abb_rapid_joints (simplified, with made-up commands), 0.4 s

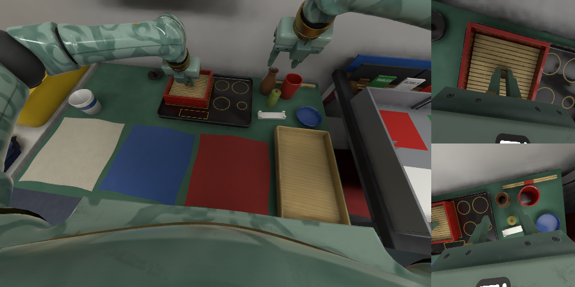R joints 112 36 -94 101 107 -97 96, 596 -152 160, 38 1 -92, 0 -100 -1, 59. L joints 98 34 -95 95 92 -86 88, 613 150 47, 36 -2 -93, -4 -100 0, 13. Torso joints 227. Base. Head 6 64. Camera 177 6 439, 43 4 -90, 10 -100 0
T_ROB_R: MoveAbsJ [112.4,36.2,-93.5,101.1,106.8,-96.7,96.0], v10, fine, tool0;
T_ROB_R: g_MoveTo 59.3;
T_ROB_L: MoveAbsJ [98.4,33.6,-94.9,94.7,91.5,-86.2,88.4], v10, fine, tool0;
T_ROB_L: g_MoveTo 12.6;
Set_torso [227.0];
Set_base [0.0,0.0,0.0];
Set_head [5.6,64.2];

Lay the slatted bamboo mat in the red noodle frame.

T_ROB_L: MoveAbsJ [98.1,33.6,-94.8,94.3,91.3,-85.9,88.0], v10, fine, tool0;
T_ROB_L: g_MoveTo 7.9;
Set_base [0.1,-0.1,0.0];
Set_head [5.6,64.1];
